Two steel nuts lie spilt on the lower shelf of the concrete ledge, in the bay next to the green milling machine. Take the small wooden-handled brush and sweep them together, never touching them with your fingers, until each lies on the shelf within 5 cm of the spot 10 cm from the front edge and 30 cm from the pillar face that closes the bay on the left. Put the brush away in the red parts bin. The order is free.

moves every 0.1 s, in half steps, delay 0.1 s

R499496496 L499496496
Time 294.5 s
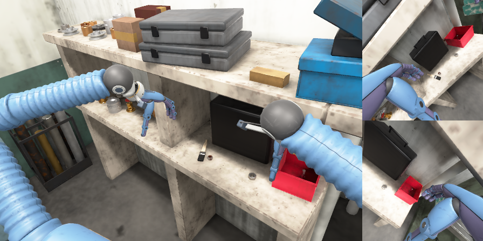C533 R562630380500600500571500571116t515473639i523611642m506611642r489611637e610612262 L468623432500600500429500429116t515527639i523389642m506389642r489388637e331595402

hold
Lr500512501
Lr499550491
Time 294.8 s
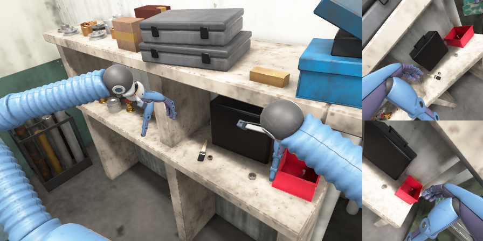C533 R562630380500600500571500571116t515473639i523611642m506611642r489611637e610612262 L468623432500600500429500429116t515527639i523389642m506389642r489389638e331595402

Li501500500r500572464
Lr502559437
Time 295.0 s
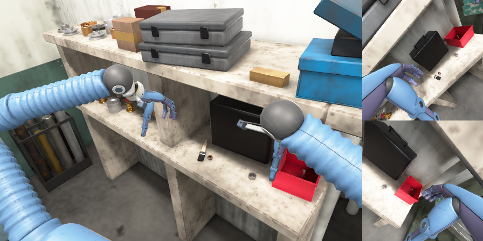C533 R562630380500600500571500571116t515473639i523611642m506611642r489611637e610612262 L468623432500600500429500429116t515527639i523389642m506389642r489443625e331595402

Lr502526447
hold
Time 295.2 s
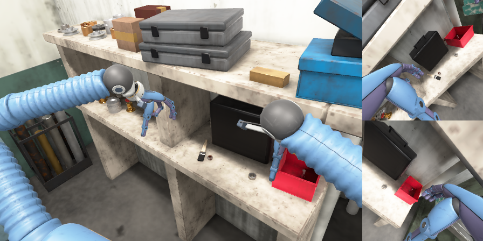C533 R562630380500600500571500571116t515473639i523611642m506611642r489611637e610612262 L468623432500600500429500429116t515527639i524389642m506389642r490468586e331595402

Lr501500492
hold
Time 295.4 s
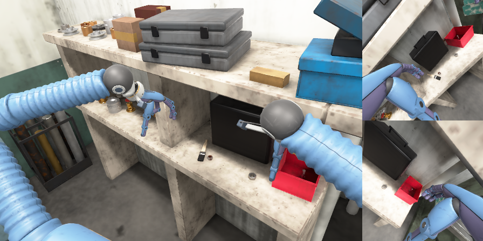C533 R562630380500600500571500571116t515473639i523611642m506611642r489611637e610612262 L468623432500600500429500429116t515527639i524389642m506389642r491469572e331595402

L500506500t500497501i500504500m500504500r500500499
L498522502t500494502i500507500m500507500
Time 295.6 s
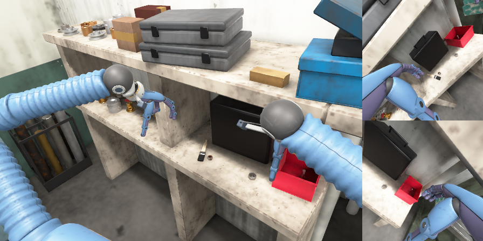C533 R562630380500600500571500571116t515473639i523611642m506611642r489611637e610612262 L468623432500600500429500429116t515527639i524391642m506390642r491469570e331595402

L485542507t500491502i500509500m500510500
L465560509t500489502i500510500m500510500
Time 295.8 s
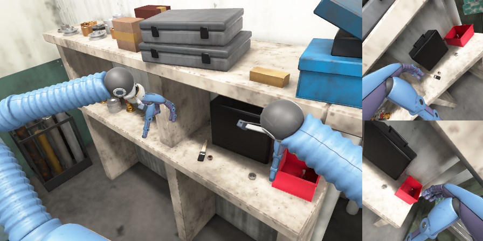C533 R562630380500600500571500571116t515473639i523611642m506611642r489611637e610612263 L467628433500600500429499429110t515522640i524397642m506397642r491469570e329598404

R500498498 L447570508t500490503i500510500m500510500
L434576507502502500500t500490502i500511500m500510500
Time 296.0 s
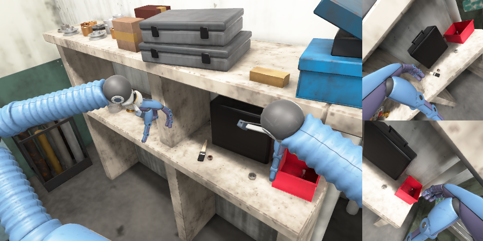C533 R562630380500600500571500571116t515473639i523611642m506611642r489611637e610612263 L462636435500600500429500429096t515515642i524404642m506403642r491469570e324608406

L436570506t500489500i500510500m500511500
L444562505502504502500t500489499i500510500m500511500
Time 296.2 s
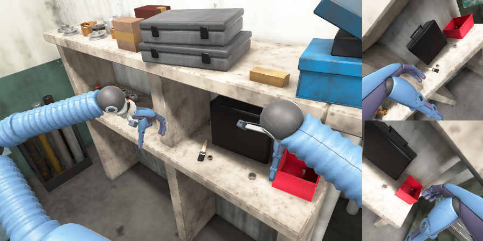C533 R562630380500600500571500571116t515473639i523611642m506611642r489611637e610612263 L454644436501600500429501430081t515506644i524411642m506410642r491469570e318623410

L450554505503506504500i500510500m500511500
L460544506503506504500t500498500i500511500m500510500
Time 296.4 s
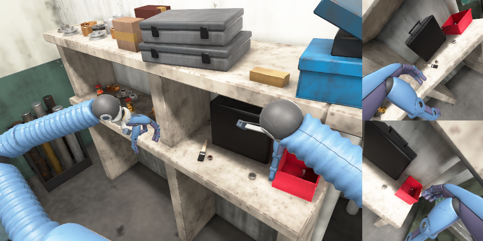C533 R562630380500600500571500571116t515473639i523611642m506611642r489611637e610613262 L449650437500600501427501431070t515503645i524417642m506418642r491469570e315638414

L473534505t500497497i500511500m500510500e520640553
L480528504502504502500t500496498i500511500m500510500e540646562
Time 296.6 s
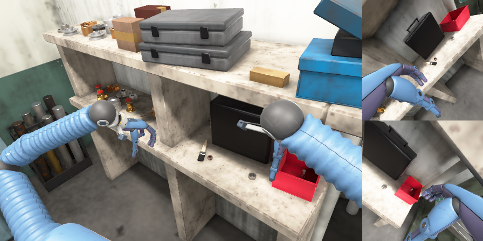C533 R562630380500600500571500571116t515473639i523611642m506611642r489611637e610613262 L446654438500600502426501433062t515502643i524425642m506424642r491469570e317654420

L481526506502506502500t500495500i500505500m500505500e553652555
L479528508t500493501i500505500m500505500e550636539
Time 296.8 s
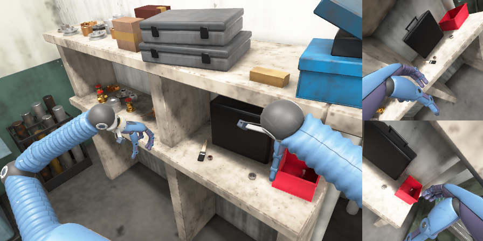C533 R563630380500600500571500571116t515473639i523611642m506611642r489611637e610613262 L444658438500600502425502434053t515498643i524430642m506430642r491469570e323671426

L479528508503504504500t500492501e539610523
L486550521505510503500t500490501e541616511
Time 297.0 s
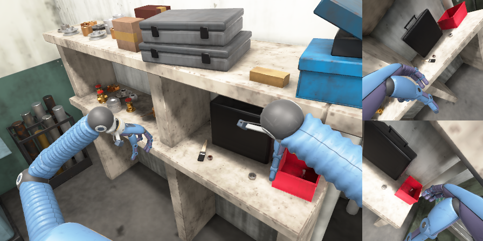C533 R562630380500600500571500571116t515473639i523611642m506611642r489611637e610613262 L442661440500600503424502435046t515493644i524432642m506432642r491469570e327683429

L497570539505516503500t500497501i500502500m500502500e535626499
L520574553507520505500t500487502i499507498m500507498r500499498e510574490
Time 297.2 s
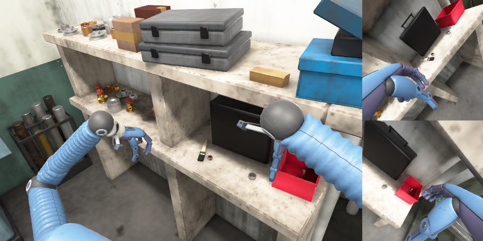C533 R562630380500600500571500571116t515473639i523611642m506611642r489611637e610613262 L442669444499600505420502440040t515488644i524433642m506433642r491469570e331697429

L547564556509522504500t500498500i500499500m501500500r500499500e508528498
L567548554511524504500t500498499i500497500r500500501e519496513
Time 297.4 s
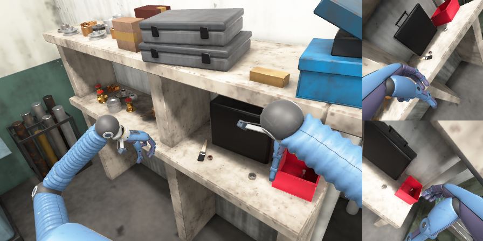C533 R562630380500600500571500571116t515473639i523611642m506611642r489611637e610613262 L444675449498600507417502445031t515483646i523437641m506437641r491468569e332700429

L581536552511526502500e527482523
R501496496 L580524548511524502500m500499500e547496532
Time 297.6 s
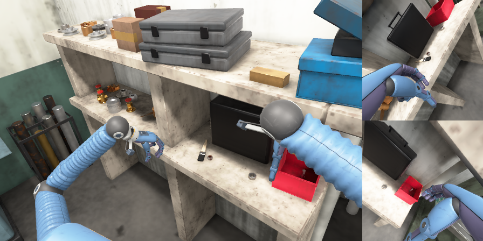C533 R562630380500600500571500571116t515473639i523611642m506611642r489611637e610612262 L454681456497599511411503455036t515484644i524433642m507433642r491468571e334697431

L575518541511524502500e572534537
L577516540508524500500e584548537
